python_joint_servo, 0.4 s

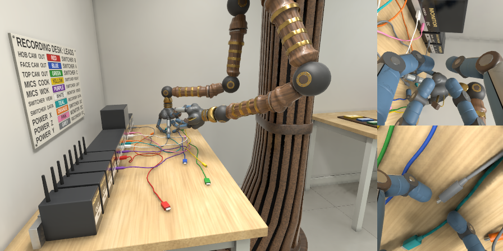R joints -14 -1 22 90 0 -89 -14, 524 -309 2, 0 0 -100, 100 10 0, 37, tips 0 -29 163, 143 0 160, 0 28 161, -147 0 157. L joints -53 -35 4 107 -112 -20 -16, 440 0 176, 85 -50 -16, 46 56 69, 31, tips 0 25 179, 26 0 179, 0 -25 179, -25 0 179. Torso joints 600. Base. Camera 303 1178 436, 6 -97 -25, -100 -5 -3
right.servo_j([-0.242, -0.017, 0.387, 1.577, 0.004, -1.558, -0.242])
right.gripper.move(0.037)
right.move_thumb(0.000, -0.029, 0.163)
right.move_index(0.143, 0.000, 0.160)
right.move_middle(0.000, 0.028, 0.161)
right.move_ring(-0.147, 0.000, 0.157)
left.servo_j([-0.917, -0.620, 0.072, 1.873, -1.957, -0.345, -0.271])
left.gripper.move(0.031)
left.move_thumb(0.000, 0.025, 0.179)
left.move_index(0.026, 0.000, 0.179)
left.move_middle(0.000, -0.025, 0.179)
left.move_ring(-0.025, 0.000, 0.179)
torso.move(0.600)
base.move(0.000, 0.000, 0.000)

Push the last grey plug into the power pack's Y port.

right.servo_j([-0.241, -0.003, 0.388, 1.566, -0.001, -1.559, -0.245])
right.gripper.move(0.052)
right.move_thumb(0.000, -0.031, 0.163)
right.move_index(0.147, 0.000, 0.156)
right.move_middle(0.000, 0.039, 0.165)
left.move_thumb(0.000, 0.026, 0.179)
